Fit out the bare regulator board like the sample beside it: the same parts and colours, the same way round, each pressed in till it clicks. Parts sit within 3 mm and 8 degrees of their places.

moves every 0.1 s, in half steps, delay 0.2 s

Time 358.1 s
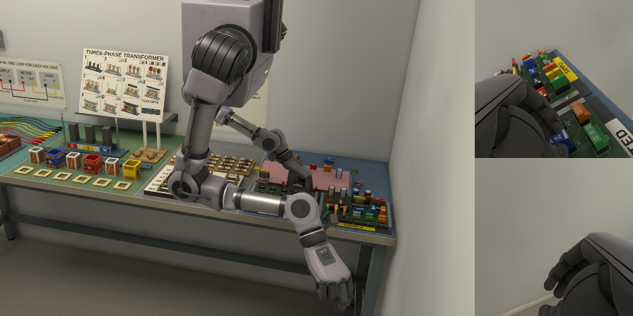C525 R564681453511599491543487411017t515531624i522563625m505562625r489540566l473538559e474639515 L563701609500598480404506527011t515466623i522440625m505441625r488457556l472460550e470616638

Lt500506500i501493500m500493500r500501503l500501503
Lt500507500i501494500r500502506l500501504
Lt500505501i500497501m500497501r500503507l500501504
Li500501501r500502506l500501505
L500492500t500500501i500502500r500501504l500501504
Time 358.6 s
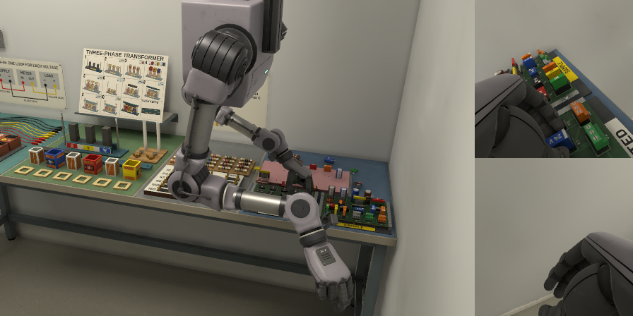C525 R564681453511599491543487411017t515531624i522563625m505562625r489540566l473538559e474639515 L563702609500598480404505527019t515469623i522435625m505436625r488458557l472460552e470616638

L500484500r500500503l500501504
L500470500t500499500
L500458500
L500450500i500499500
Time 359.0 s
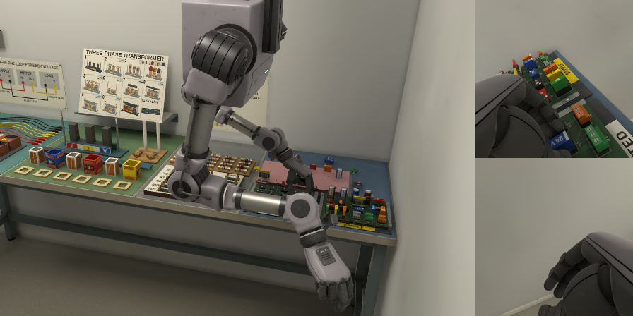C525 R564681453511599491543487411017t515531624i522563625m505562625r489540566l473538559e474639515 L563700609500598480404505527023t515472625i522435625m505435626r489460565l473462558e470615638

L500444500
L500440500
L500444500
L500464500
